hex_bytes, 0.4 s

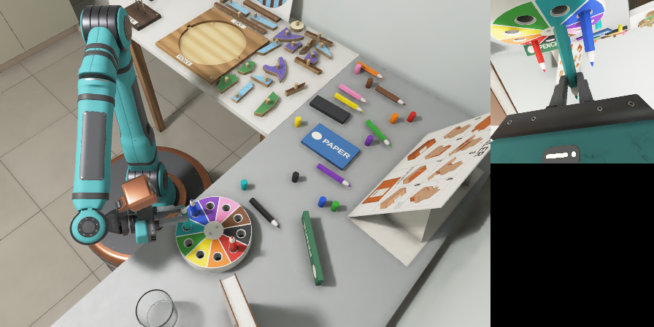R -174 883 415, 94 23 26, -27 0 96, 19. Base. Camera 1027, -1 84 54, 100 1 0

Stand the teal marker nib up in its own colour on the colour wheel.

81A81F7E07F47DA7F0E16800800800
